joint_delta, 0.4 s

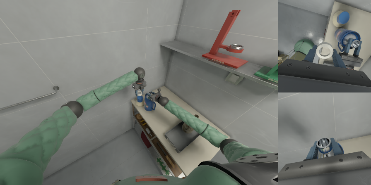R joints 13 42 -31 105 11 -23 -147, 825 -267 236, 89 34 -29, 36 -93 0, 40. L joints 61 12 -69 92 61 -103 93, 744 -138 337, 0 0 -100, 36 -93 0, 50. Torso joints 930. Base. Camera 148 -21 915, 72 -14 -68, -19 -98 0

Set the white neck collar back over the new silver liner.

R500500500498500502500522 L500500500500500500500496 B500500500
